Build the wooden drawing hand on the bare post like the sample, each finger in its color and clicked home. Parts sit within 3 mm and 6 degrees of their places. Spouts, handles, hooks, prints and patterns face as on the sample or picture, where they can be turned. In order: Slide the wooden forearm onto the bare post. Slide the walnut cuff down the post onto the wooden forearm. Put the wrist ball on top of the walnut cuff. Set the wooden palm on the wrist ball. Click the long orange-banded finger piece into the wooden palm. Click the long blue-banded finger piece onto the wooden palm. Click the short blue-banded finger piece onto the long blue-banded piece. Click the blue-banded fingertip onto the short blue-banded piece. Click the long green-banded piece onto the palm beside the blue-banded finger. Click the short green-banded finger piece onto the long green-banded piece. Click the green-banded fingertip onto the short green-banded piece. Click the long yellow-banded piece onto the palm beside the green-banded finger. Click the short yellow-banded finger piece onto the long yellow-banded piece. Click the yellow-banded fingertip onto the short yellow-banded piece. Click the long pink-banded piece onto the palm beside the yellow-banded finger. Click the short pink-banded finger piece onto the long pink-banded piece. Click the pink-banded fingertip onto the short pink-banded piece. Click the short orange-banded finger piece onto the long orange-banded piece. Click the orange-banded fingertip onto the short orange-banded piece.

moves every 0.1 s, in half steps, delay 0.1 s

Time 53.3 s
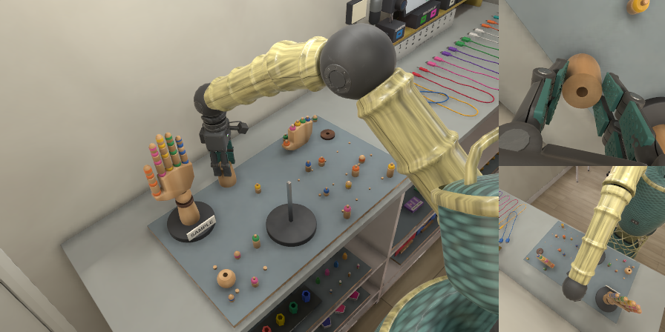C544 R460704464500600500483500401043e533586390

R511424487500486500500
R523418472500474500500
R535418458500468500500
R548420443500464500500e566438458
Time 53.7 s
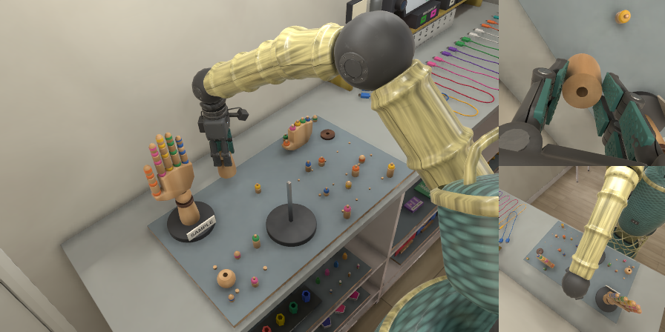C544 R463689460500600500496500400043e543576385

R553426433500462500500
R556432431499462498500
R558438430499462498500
R559442427497464499500
